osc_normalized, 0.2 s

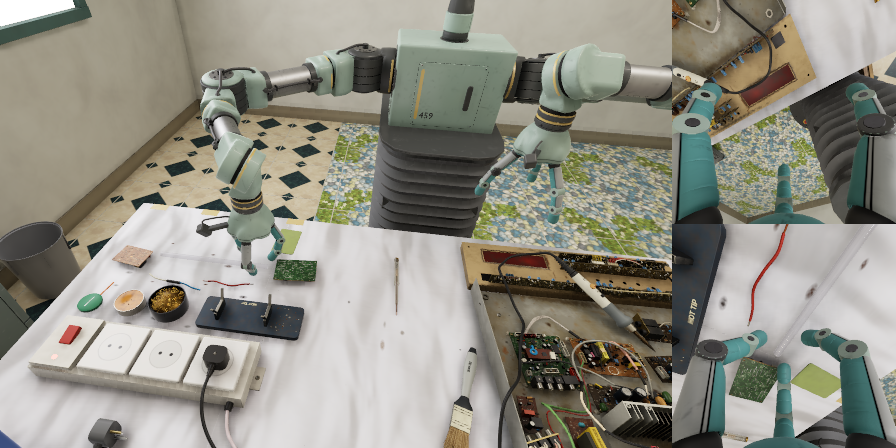R 502 -397 28, -1 0 -100, -100 -2 1, 45, tips 0 -30 147, 27 15 147, -27 15 146. L 379 141 184, 0 0 -100, 0 -100 0, 142, tips 0 82 147, 71 -41 147, -71 -41 147. Camera 1035 -167 601, -76 -8 -64, -13 99 3

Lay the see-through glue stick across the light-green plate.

[-0.002, -0.002, -0.041, 0.000, 0.000, 0.000, 0.50, 0.000, 0.049, 0.000, -0.030, -0.020, 0.000, 0.029, -0.021, 0.000, 0.000, 0.000, 0.000, 0.000, 0.000, 0.000, -1.00, 0.000, 0.000, 0.000, 0.000, 0.000, 0.000, 0.000, 0.000, 0.000]
